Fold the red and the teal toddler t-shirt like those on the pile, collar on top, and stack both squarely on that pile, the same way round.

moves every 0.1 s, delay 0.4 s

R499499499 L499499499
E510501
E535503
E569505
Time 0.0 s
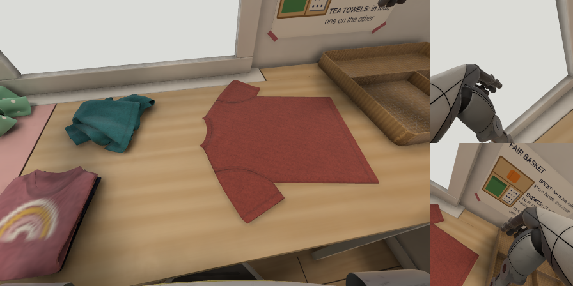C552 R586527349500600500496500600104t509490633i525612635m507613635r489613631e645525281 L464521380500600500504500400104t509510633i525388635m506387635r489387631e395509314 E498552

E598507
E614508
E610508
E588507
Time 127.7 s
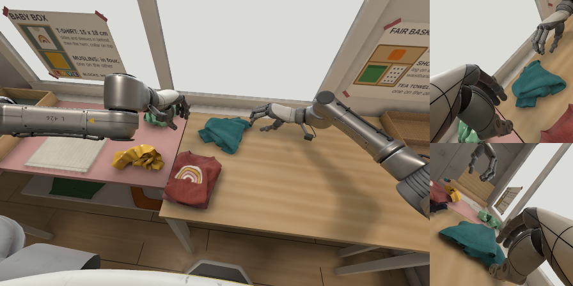C552 R544640385446582519423443527039t514523634i525578635m506579635r489579631e620593292 L471611362508599509453511413036t514475634i525423635m506423635r489422631e370557307 E509552

R498502498t500498500i500501500m500501500r500501500
R494504498500499500500t499495500i500505500m500504500r500505500
R491507497m500505500
R489509497500499500500
R487510497500498500500
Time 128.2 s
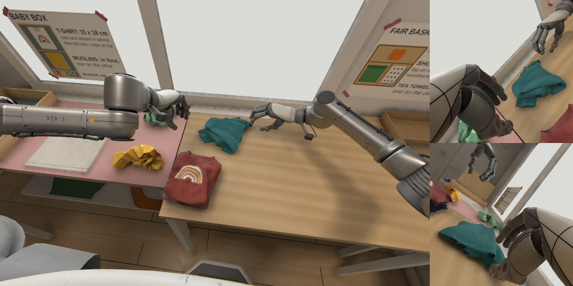C552 R544640385446582519423443527039t514523634i525579635m506579635r489579631e620593292 L471611362508599509453511413036t514475634i525423635m506423635r489422631e370557307 E509552

R486509498
R487508499
R488508500501499500500
R489507501
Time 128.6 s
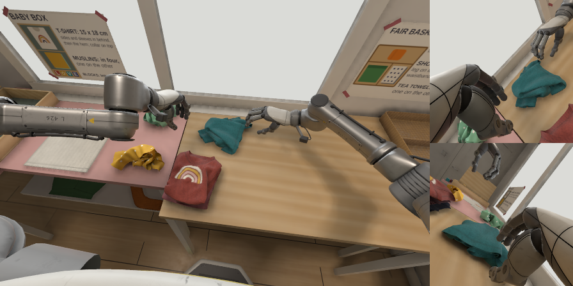C552 R540644384445582518422443526049t513519634i525583635m506584635r489584631e617595292 L471611362508599509453511413036t514475634i525423635m506423635r489422631e370557307 E509552

R489505502
R490503502
R490502501
R491501501e492498508
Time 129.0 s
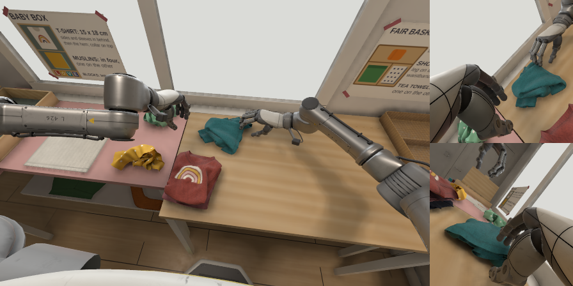C552 R535648385445582517422442524049t513518634i525583635m506584635r489584631e613598294 L471611362508599509453511413036t514475634i525423635m506423635r489422631e370557307 E509552

R491500502
R492500502
R492499501
R494499500
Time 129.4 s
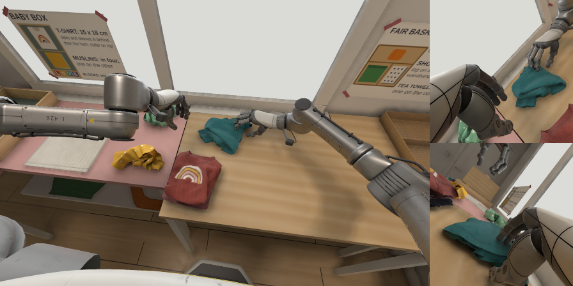C552 R530650386445582517422442524049t513518634i525583635m506584635r489584631e609599296 L471611362508599509453511413036t514475634i525423635m506423635r489422631e370557307 E509552

R496499499
hold
R500498499
hold
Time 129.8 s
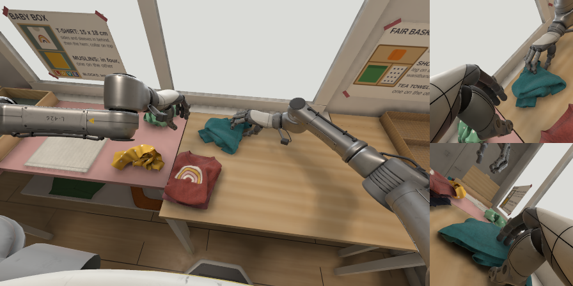C552 R526650387445582517422442524049t513518634i525583635m506584635r489584631e606599298 L471611362508599509453511413036t514475634i525423635m506423635r489422631e370557307 E509552

hold
Rt500502500i500498500m500499500r500498500
R500499499t501505500i500495500m500496500r500495500
hold
Rt501504500i500495500m500496500r500495500
Rt500503500i500495500m500496500r500495500
Rt500503500i500495500m500496500r500495500
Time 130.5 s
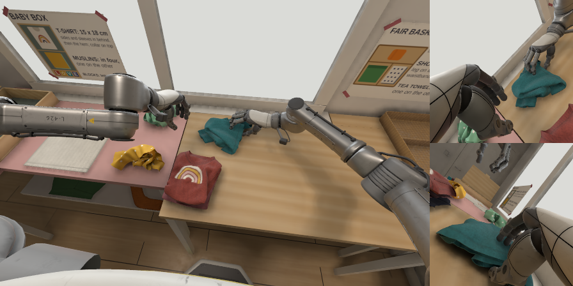C552 R525650387445582517422442524049t513519634i525583635m506584635r489584631e606599298 L471611362508599509453511413036t514475634i525423635m506423635r489422631e370557307 E509552

Rt500503500i500495500m500496500r500495500
Rt500503500i500495500m500496500r500495500
Rt500503500i500495500m500496500r500495500
Rt501503501i500495500m500496501r500495500
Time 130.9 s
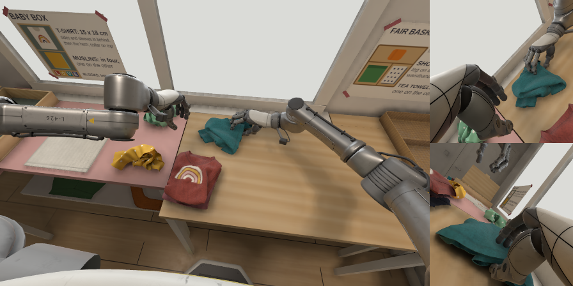C552 R525650387445582517422442524038t514524634i525577635m506579635r489577631e606599298 L471611362508599509453511413036t514475634i525423635m506423635r489422631e370557307 E509552

Rt501503500i500495500m500496500r500495500
Rt501504500i500494500m500495500r500495500
Rt501505500i500494500m500495500r500495500
Ri500494500m500495500r500495500
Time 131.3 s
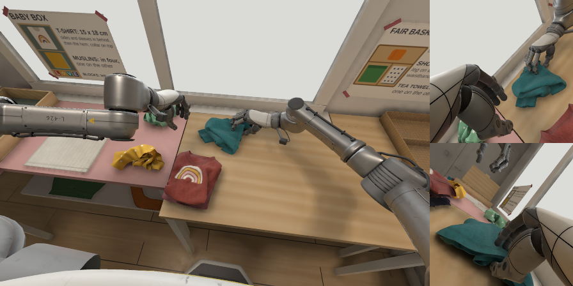C552 R525650387445582517422442524029t515527634i525570636m506574635r489571631e606599298 L471611362508599509453511413036t514475634i525423635m506423635r489422631e370557307 E509552

Rt501504500i500494500m500495500r500495500
Rt501505500i500494500m500495500r500495500
Rt501505500i500493499m500495500r500494500
Rt501505500i500493499m500495500r500494500
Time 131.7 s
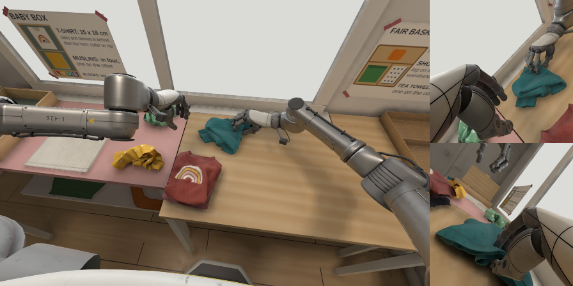C552 R525650387445582517422442524019t515531634i525564636m506568635r489565631e606599298 L471611362508599509453511413036t514475634i525423635m506423635r489422631e370557307 E509552

Rt501506500i500494499m500495500r500494500
Rt501507500m500494500r500494499
Rt501506499m500494499
Rt501503499m500493499
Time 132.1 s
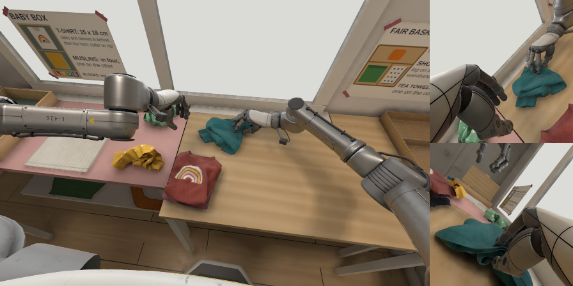C552 R525650387445582517422442524008t516536635i525557636m506562636r489559632e606599298 L471611362508599509453511413036t514475634i525423635m506423635r489422631e370557307 E509552

Rt501508498i499497499m500497498
Rt503524492i496489496m500494496r500499500
Rt505540483i494481491m499490494
Rt507548473i493474486m499485491
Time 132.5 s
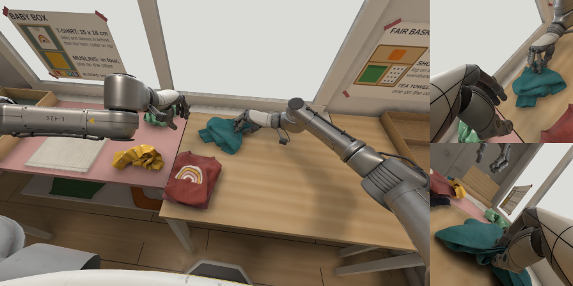C552 R525650387445582517422442524004t516537636i526555636m506558637r489552631e606599298 L471611362508599509453511413036t514475634i525423635m506423635r489422631e370557307 E509552

Rt507548474m499485492
Rt507547474
R500499499t507547474i493474486
Rt507547474i493473486m496484492
Rt507547474
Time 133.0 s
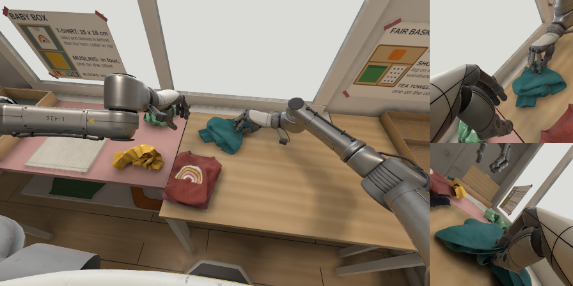C552 R525650387445582517422442524001t517539635i525554636m507558636r489552632e606599298 L471611362508599509453511413036t514475634i525423635m506423635r489422631e370557307 E509552

R500499499t507547474
R499499499t507547474
Rt507547474
Rt507547474
Rt507547474
Rt507547474
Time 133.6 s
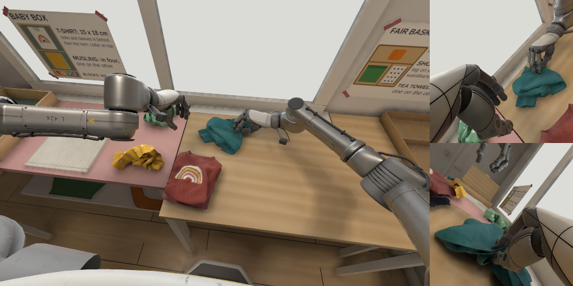C552 R525650387445582517422442524000t517540635i525555636m510558637r489552632e605599298 L471611362508599509453511413036t514475634i525423635m506423635r489422631e370557307 E509552

R500499499t507547474
R499499499t507547474
Rt507547474
Rt507547474
Rt507547474
Rt507547474
R500499499t507547474
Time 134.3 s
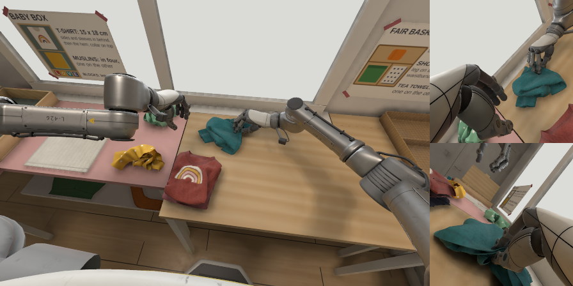C552 R525650388445582517422442524000t517540635i525555636m510558637r489552632e605599298 L471611362508599509453511413036t514475634i525423635m506423635r489422631e370557307 E509552

Rt507547474
Rt507547474
Rt507547474
R501498498t507547474
R503495498500500499500t507547474
R506492499499500499500t507547474
R510487499499500498500t507547474
R513484499499500498500t507547474
R515484498499500498500t507547474
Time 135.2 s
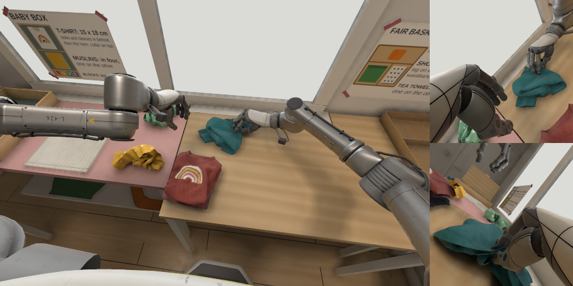C552 R525650388445582517422442524000t517540635i525555636m510558637r489552632e605599298 L471611362508599509453511413036t514475634i525423635m506423635r489422631e370557307 E509552

R518486498499500497500t507547474
R519488497500501497500t507547474
R520489496500503498500t507547474e515489496
R521491496499503499500t507547474e515488494
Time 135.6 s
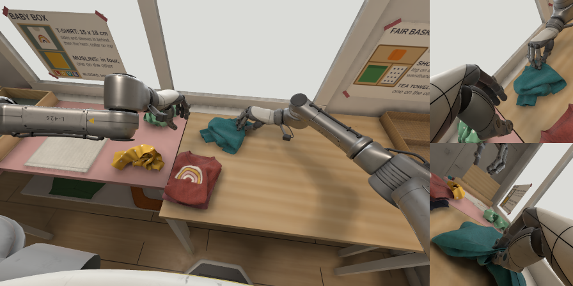C552 R528646387447583516420445525000t517540635i525555636m510558637r489552632e609595298 L471611362508599509453512413036t514475634i525423635m506423635r489422631e370557307 E509552

R521491496499503499500t507547474
R521493495499503499500t507547474
R522493494500503498500t507547474
R524494494500503498500t507547473
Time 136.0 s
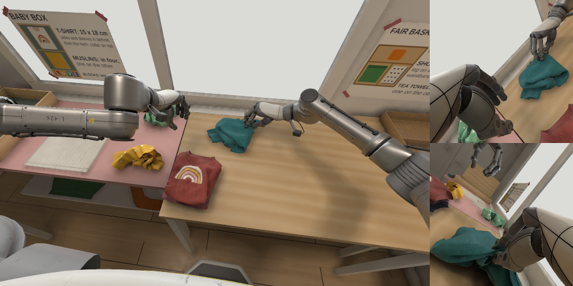C552 R536641387451586517419448527000t517540635i525555636m510558637r489552632e616590296 L471611362508599509453511413036t514475634i525423635m506423635r489422631e370557307 E509552

R524495494499503499500t507547473
R523496494499503499500t507547474
R521496494499503498500t507547474
R517497494t507547473
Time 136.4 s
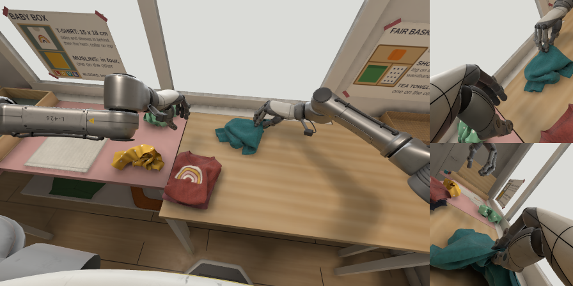C552 R546638385454587518419450532000t517540635i525555636m510558637r489552632e623586292 L471611362508599509453511413036t514475634i525423635m506423635r489422631e370557307 E509552

R511498495500502499500t507547473e505496497
R506499498t507547473e502497500
R502499499t507547473e499500502
Rt507547474e498501502
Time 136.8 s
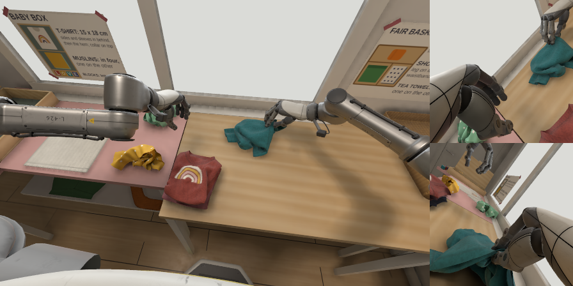C552 R556636384457588519420453536000t517540635i525554636m510558637r489552632e629584288 L471611362508599509453511413036t514475634i525423635m506423635r489422631e370557307 E509552

Rt507547474
Rt507547473
Rt507547473
Rt507547473 L504499498t500498500i500502500m500502500r500502500
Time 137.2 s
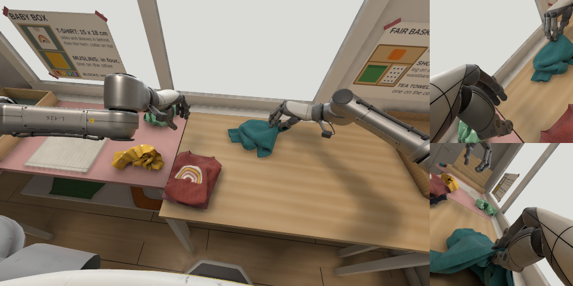C552 R559636383458588520420453538000t517540635i525554636m510558637r489552632e631582286 L471611362508599509453511413036t514475634i525423635m506423635r489422631e370557307 E509552

R502498500t507547473 L511499497t501492499i500503500
R504497502t507547474 L520500496500499501500t500498500i500500501m500501500r500501500
R505496503t507547474 L529501495500498501500t500496499i500501500m500501500r500501500
R506496504t507547474 L535503494500498501500t500503500
R507495504t507547473 L539505493500498501500i500501500
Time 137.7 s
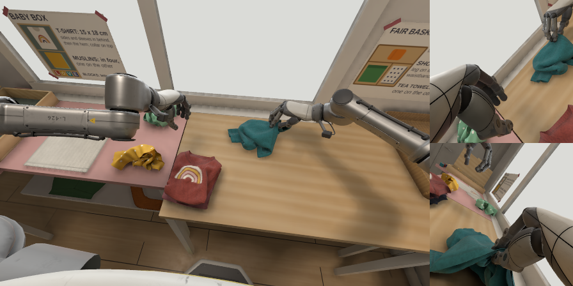C552 R560636383458588520420453538000t517540635i525554636m510558637r489552632e631582286 L472611362508599509453511413034t514474634i525424635m506424635r489423631e370557307 E509552

R506495503t507547473 L539506493500498501500e539517527
R506496502t507547473 L539507494500498501500
R505496502t507547474 L538509494500497501500
R504496503t507547474 L537510494
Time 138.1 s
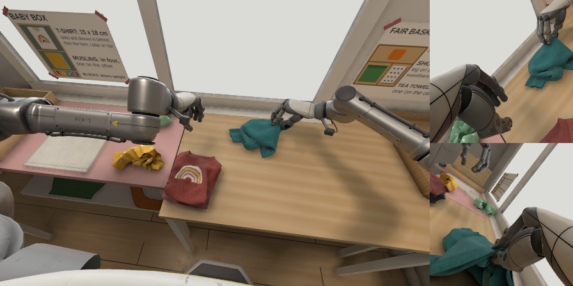C552 R562635385458588520420453538000t517540635i525554636m510558637r489552632e631582287 L485613360506599509455510411030t515472634i525426635m506425635r489425631e380564316 E509552

R504496502t507547473 L536510495500498500500
R503496501t507547473 L535511495500497501500e540514513
R502496501t507547473 L533513495500497501500e540512511
R502496501t507547474 L533514496499495500500e539514508
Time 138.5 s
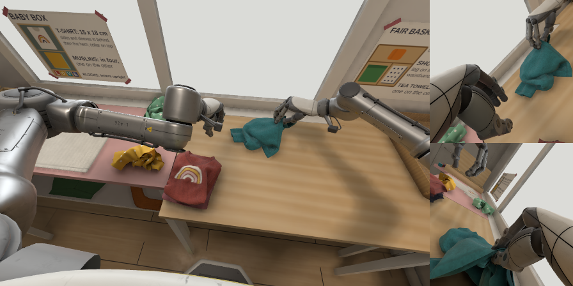C552 R564633386458588520420453538000t517540635i525555636m510558637r489552632e630582287 L502617358504600508458509410032t515473634i525425636m506425635r489425631e397572327 E509552

R502497500t507547474 L532516496499494500500e540516505
R501497500t507547473 L531518497499493500500e540516502
R501497500t507547473 L531522497499493500500e539517499
R501497500t507547473 L530525497499493500500
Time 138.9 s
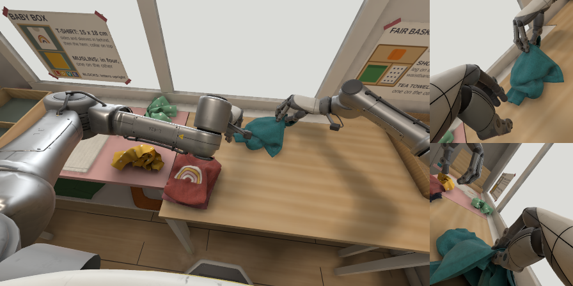C552 R566632387458588520420453538000t517540635i525554636m510558637r489552632e630581288 L517622357503600507462508408032t515473634i525425636m506425635r489425631e414578333 E509552

R500497500t507547474 L528526498499493500500
Rt507547474 L525524498499494500500
R499498499t507547474 L520521499500495500500
R499498499t507547473 L514516499500496500500
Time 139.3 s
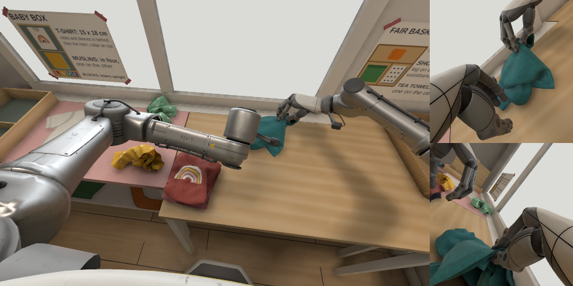C552 R567632388458588520420453538000t517540635i525554636m510558637r489552632e630581288 L531632356501600505472505404032t515473634i525425636m506425635r489425631e432585334 E509552

Rt507547473 L507510499
Rt507547473 L502504499
Rt507547474
Rt507547474
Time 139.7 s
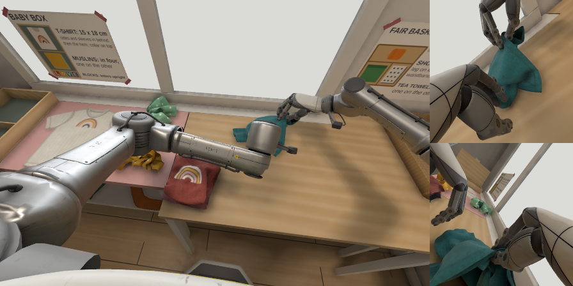C552 R567631388458588520420453538000t517540635i525555636m510558637r489552632e630581288 L542642355500600504481503402032t515473634i525425636m506425635r489425631e446593331 E509552

Rt507547474
Rt507547473 L499498499500499500500
Rt507547473 Le501497502
R498498498t507547474 L499499499
R497498498t507547474
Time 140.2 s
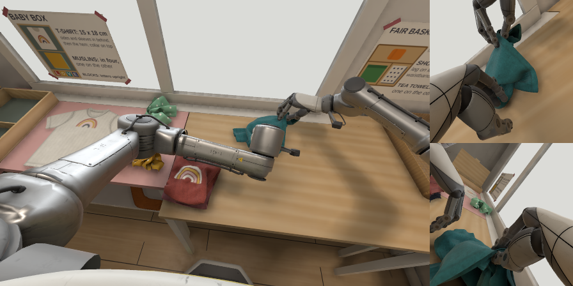C552 R567631388458588520420453538000t517540635i525555636m510558637r489552632e630580288 L543644356500600503482503402032t515473634i525425636m506425635r489425631e449594330 E509552

Rt507547474
Rt507547473
Rt507547473
Rt507547474 L500499499
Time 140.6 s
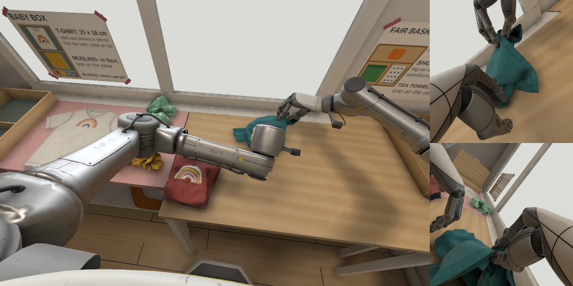C552 R567631388458588520420453538000t517540635i525555636m510558637r489552632e630580288 L543644355500600503483503402032t515473634i525425636m506425635r489425631e449594331 E509552

Rt507547474 L506500500
Rt507547474 L513501501
Rt507547473 L522503501500499500500
Rt507547473 L528504502500498499500
Rt507547474 L528505503501497499500e531498495
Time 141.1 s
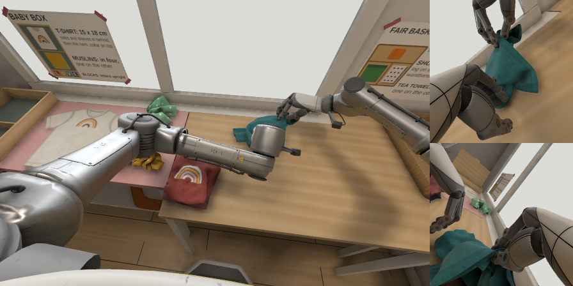C552 R567631388458588520420453538000t517540635i525555636m510558637r489552632e630580288 L544644356500600503483503402032t515473634i525425636m506425635r489425631e449594331 E509552

Rt507547474 L524506504
Rt507547474 L516508506500498500500
Rt507547473 L509510507
Rt507547473 L506511506
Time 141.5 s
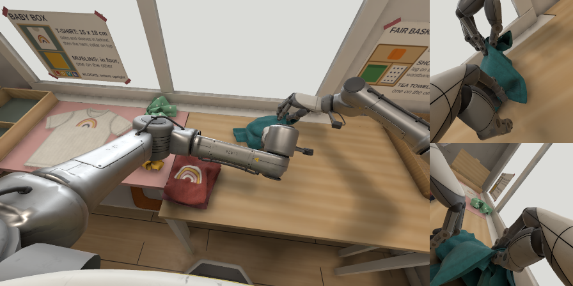C552 R567631388458588520420453538000t517540635i525555636m510558637r489552632e630580288 L554646357500600503485503401032t515473634i525425636m506425635r489425631e459594329 E509552

Rt507547474 L504512506501500499500
Rt507547474 L502510505
Rt507547474 L501508505
Rt507547473 L500505504
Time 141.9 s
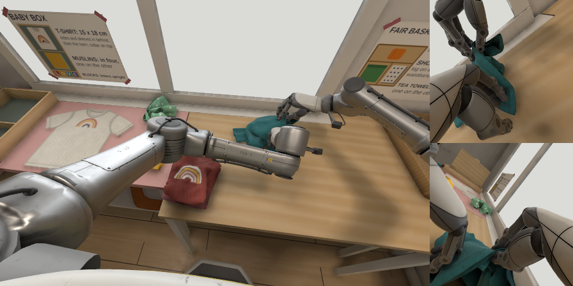C552 R566631388458588520420453538000t517540635i525555636m510558637r489552632e630580288 L561650360500600503488503401032t515473634i525425636m506425635r489425631e468594327 E509552

Rt507547473 L500503503
Rt507547474 L499502502
Rt507547474 L499501501
Rt507547474
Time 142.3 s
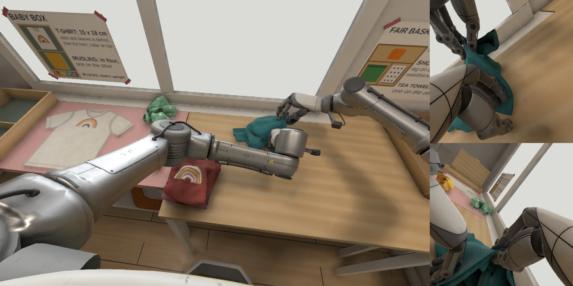C552 R566631388458588520420453538000t517540635i525555636m510558637r489552632e630580288 L562655363500600503487503401032t515473634i525425636m506425635r489425631e470595326 E509552

Rt507547473 Li500499500
Rt507547473 Lt500498501
Rt507547474
Rt507547474 Lt500497500i500499500
Rt507547474
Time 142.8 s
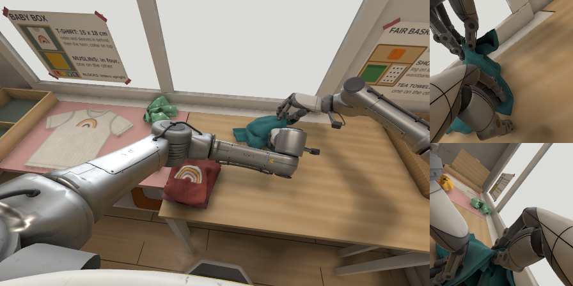C552 R567631388458588520420453538000t517540635i525555636m510558637r489552632e630580289 L563655364500600503487503401033t514475634i525426635m506426635r489425631e471595326 E509552

Rt507547474 L499502500t501494499i500503500m500502500r500503500
Rt507547473 L499502501t501493499i500505500m500504500r500505500
Rt507547473 L500502502m500504500r500505500
Rt507547474 L500502502t501494500i500505500m500504500r500505500
Rt507547474 L500502501i500505500m500504500r500505500
Rt507547474 L500502501t501495500i500505500m500504500r500505500
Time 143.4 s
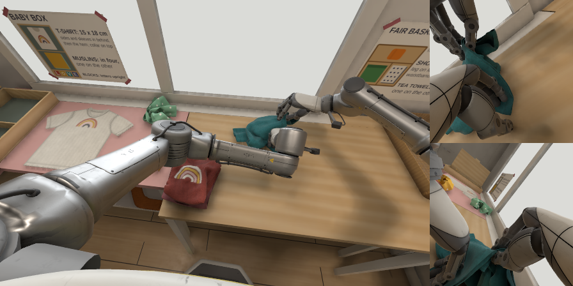C552 R567631388458588520420453538000t517540635i525555636m510558637r489552632e630580289 L563655364500600503487503401032t514474635i525426635m506426635r489426631e471595326 E509552

Rt507547474 L501502501t501493500i500505500m500504501r500505500
Rt507547474 L500502502t501493499i500505500m500504500r500505500
Rt507547473 L499502502t501493499i500505500m500505500r500505500
Rt507547473 L499502502t501492499i500505500m500505500r500505500
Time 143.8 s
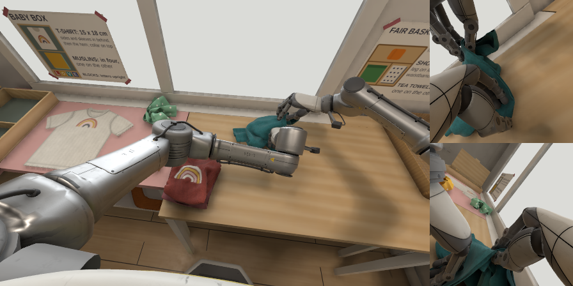C552 R567631388458588520420453538000t517540635i525555636m510558637r489552632e630580289 L563655365500600503487503401023t515471635i525432635m506431635r489432631e471595326 E509552

Rt507547474 L499502501i500505500m500505500r500505500
Rt507547474 L499502500t501496500i500505500m500505500r500505500
Rt507547474 L499502500t501496500i500505500m500505500r500505500
Rt507547474 Lt501496500i500505499m500504500r500505500
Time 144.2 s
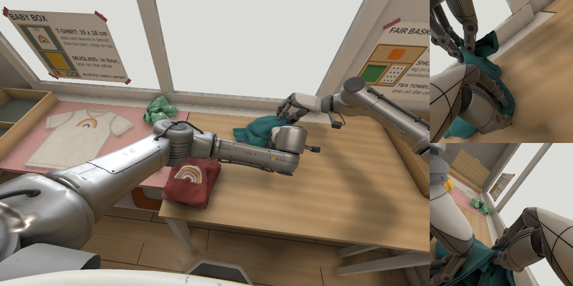C552 R567631388458588520420453538000t517540635i525555636m510558637r489552632e630580289 L564655366500600503487503401012t516465635i525438636m506437635r489439631e472595326 E509552

Rt507547474 Lt501495500i500505499m500504500r500504500
Rt507547474 Lt501494500m500504500
Rt507547474 Lt501494500
Rt507547474 Lt501492499
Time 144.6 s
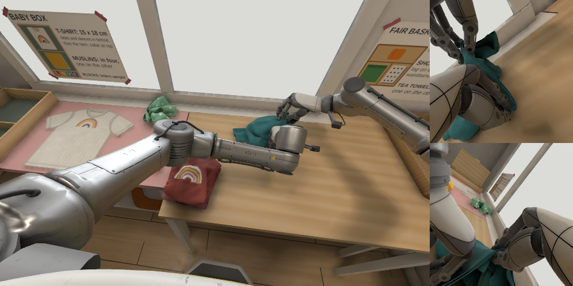C552 R567631388458588520420453538000t517540635i525555636m510558637r489552632e630580288 L564655367501600504488504401000t517459634i525445636m506443635r489445631e472595325 E509552

Rt507547474 Lt502484495i497508497m500503499
Rt507547474 Lt504468485i495518492m500508495
Rt507547474 Lt507455474i492526487m499512493
Rt507547474 Lt506456473i493527485m498512493
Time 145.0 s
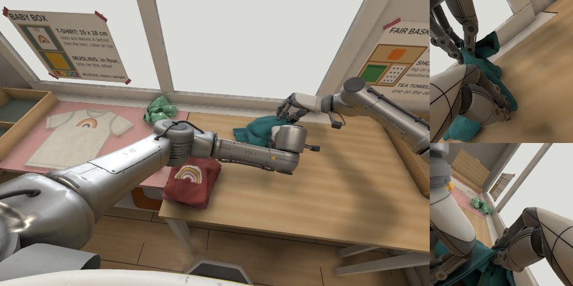C552 R567631388458588520420453538000t517540635i525555636m510558637r489552632e630580289 L564655367500600504488504401000t517457636i526446636m506448635r489449632e472595326 E509552

Rt507547474 Lt506456474
Rt507547474 Lt506459475i492525486
Rt507547474 Lt506460475
Rt507547474 Lt506460475
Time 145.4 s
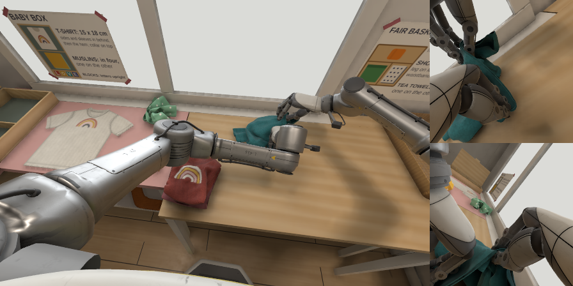C552 R567631388458588520420453538000t517540635i525555636m510558637r489552632e630580289 L564655367500600503487503401000t518454635i524446636m507450634r489449631e472595326 E509552

Rt507547474 Lt505460475i491526486
Rt507547474 Lt505460475
Rt507547474 L499500498t506460475
Rt507547474 L498498496t506460475
Rt507547474 L497494494t505460475e499496503
Rt507547474 L497489493t505460475
Rt507547474 L497487492t505460475
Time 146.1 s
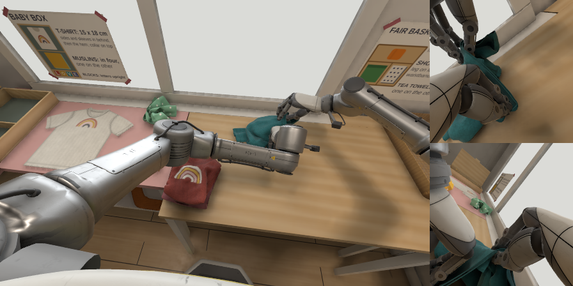C552 R567631388458588520420453538000t517540635i525555636m510558637r489552632e630580289 L564655367501600504488504401000t518450634i527446636m507451634r489449631e472595325 E509552

Rt507547474 L497487491t505460475
Rt507547474 L497489492t505460475
Rt507547474 L497492495t505460475
Rt507547474 L498496497t499504501i498500500m499494502r500496500
